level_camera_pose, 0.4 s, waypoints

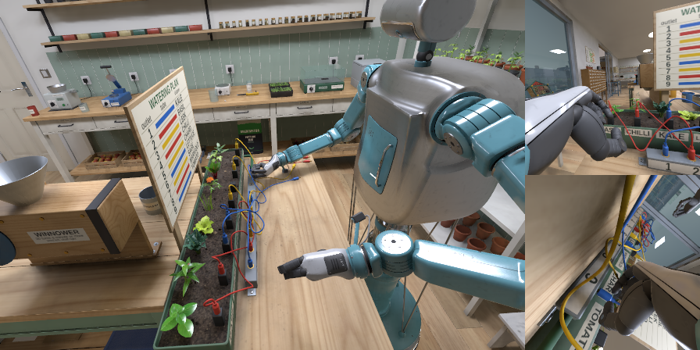R -97 582 951, -98 11 15, -16 -5 -99, 9, tips 18 30 106, 18 64 108, 6 43 74. L 26 482 364, -64 65 41, 74 41 53, 12, tips 17 -28 106, 17 -66 108, 6 -44 74. Base. Camera 652, -4 54 84, 100 7 0
R476646488402511515484495401009t500500500i500500500m500500500 L507620341436565541574541553012t500500500i500500500m500500500 B500500500

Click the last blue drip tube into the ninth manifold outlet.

R475645488402510515484494401001t500505500i500495500m501500500 Lt500501500m500500499
